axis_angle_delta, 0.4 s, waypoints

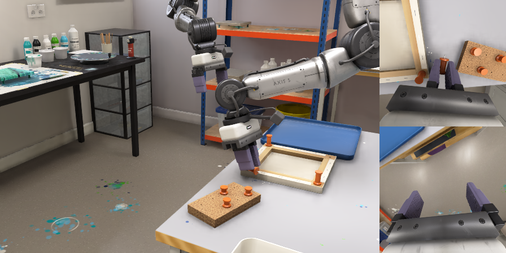R 202 -56 159, -10 24 -97, 92 38 0, 94. L 279 299 57, -15 34 -93, 91 41 0, 15. Base. Camera 757 1032 462, -38 -86 -34, -92 40 0

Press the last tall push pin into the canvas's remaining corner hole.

right position: -0.1 0.0 0.0; rotation: -0.27 0.15 -0.95 0.4
left position: -5.2 0.2 2.1; rotation: -0.74 -0.18 -0.65 30.0; gripper: 0.0
base: 0.0 0.0 0.0
